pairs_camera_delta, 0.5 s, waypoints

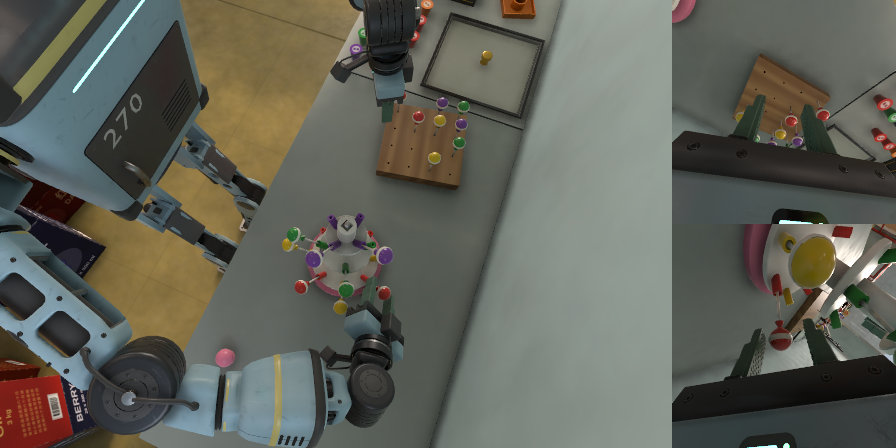R 86 134 698, 20 -58 79, -63 -69 -35, 47. L 100 -241 728, 10 31 94, -8 -94 32, 45. Base. Camera 1609, -1 -32 -95

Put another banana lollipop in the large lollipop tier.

R: position x=-9 y=+16 z=-20 rotation rx=-1.1 ry=-0.1 rz=+0.3 | L: position x=+83 y=+61 z=+35 rotation rx=+0.5 ry=+21.1 rz=-0.9 grip=-7 | base forward=+0 left=+0 turn_left=+0.0
